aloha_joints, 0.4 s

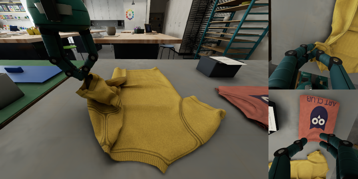R joints 83 94 -64 110 102 -89 -153, 418 -380 149, -9 -2 -100, -98 -16 9, 30, tips 0 -24 146, 12 24 147, -12 23 146. L joints 115 62 -97 121 -83 71 4, 400 132 105, 0 2 -100, 23 -97 -2, 0, tips 0 4 145, 12 -5 148, -12 -1 145. Torso joints 442. Base. Head 0 35. Camera 193 0 198, 82 0 -57, 0 -100 0
[2.014, 1.075, -1.695, 2.117, -1.449, 1.237, 0.073, 0.00, 0.000, 0.004, 0.145, 0.012, -0.005, 0.148, -0.012, -0.001, 0.145, 1.457, 1.642, -1.112, 1.920, 1.774, -1.562, -2.662, 0.24, 0.000, -0.024, 0.146, 0.012, 0.024, 0.147, -0.012, 0.023, 0.146, 0.442, 0.000, 0.000, 0.000, 0.001, 0.611]

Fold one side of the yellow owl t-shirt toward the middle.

[2.008, 1.087, -1.722, 2.120, -1.479, 1.287, -0.047, 0.00, 0.000, -0.024, 0.127, 0.012, 0.020, 0.134, -0.012, 0.016, 0.135, 1.457, 1.643, -1.112, 1.921, 1.774, -1.562, -2.662, 0.24, 0.000, -0.024, 0.146, 0.012, 0.024, 0.146, -0.012, 0.023, 0.146, 0.442, 0.000, 0.000, 0.000, 0.001, 0.611]
